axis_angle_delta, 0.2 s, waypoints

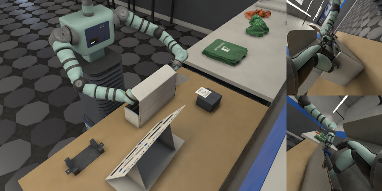R 548 41 902, -5 64 -77, 29 74 60, 81, tips 17 -19 99, 18 97 99, 3 98 101. L 551 177 895, 11 -34 -94, 0 94 -34, 4, tips 12 -31 104, 15 -48 105, 5 -48 105. Base. Camera 1113 -639 1705, -50 52 -69, 73 69 -1

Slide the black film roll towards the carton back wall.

right position: 1.4 0.0 -0.2; rotation: 0.73 -0.57 -0.37 0.6; thumb: -0.6 0.1 -0.1; middle: 0.0 0.0 0.0
left position: 0.1 0.0 -0.2; rotation: -0.65 -0.51 0.57 0.4; gripper: 0.0; thumb: 0.4 -2.5 -1.1; index: 0.2 1.9 -0.9; middle: 0.0 1.0 -0.5
base: 0.0 0.0 0.0
